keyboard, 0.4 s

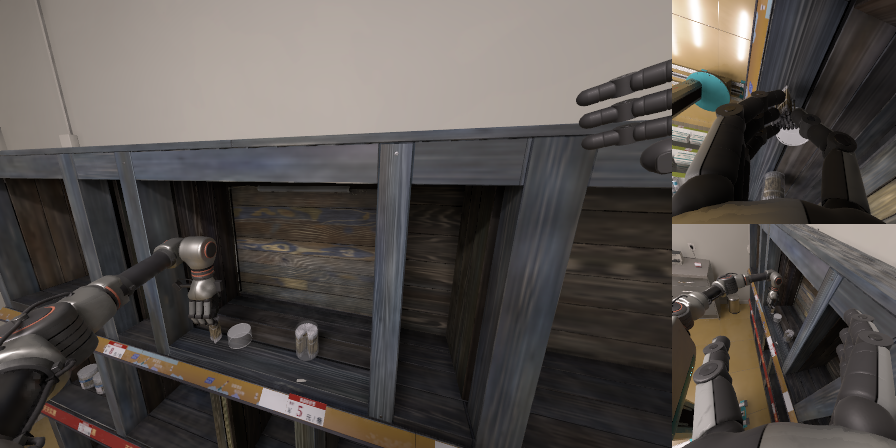R 228 -32 184, -74 30 60, 53 -29 80, 126, tips 0 -75 145, 23 74 147, 0 74 147, -23 74 147. L -405 459 632, 0 100 0, 7 0 100, 13, tips 0 18 146, 23 -8 146, 0 -13 147, -23 -11 148. Base. Head 23 13. Camera 562, 0 23 97, 100 0 0

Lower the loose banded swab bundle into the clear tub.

L> d43 r52 s6 e22 x13
